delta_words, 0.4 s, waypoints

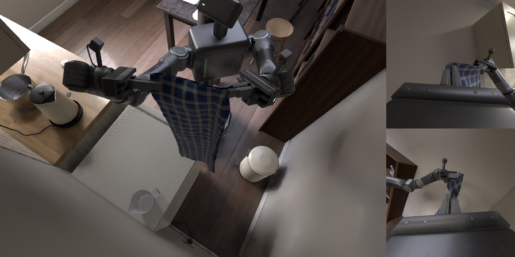R -85 431 310, 99 2 -10, -7 -57 -82, 2. L 90 395 267, -83 -39 -40, -52 27 81, 3. Camera 1103, 1 92 40, 100 -1 0

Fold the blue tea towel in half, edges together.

R left 11 down 1 near 7 tipaway 3 tipright 1 close 2 L left 10 down 6 near 7 tipaway 2 cw 1 tipright 1 close 3
